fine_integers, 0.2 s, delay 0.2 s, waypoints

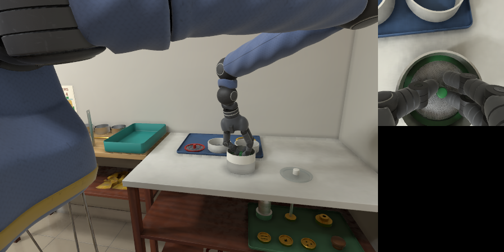R 738 -355 79, 28 -15 -95, 0 -99 16, 7, tips 0 -15 176, 15 12 178, -15 16 178. Base. Camera -154 -566 461, 86 43 -28, 44 -90 -4
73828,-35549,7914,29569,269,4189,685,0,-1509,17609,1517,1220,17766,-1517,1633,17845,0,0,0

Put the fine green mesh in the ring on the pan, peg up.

73765,-35479,7972,29563,381,4287,471,0,-1345,17599,1517,1205,17769,-1517,1483,17845,-11,57,3
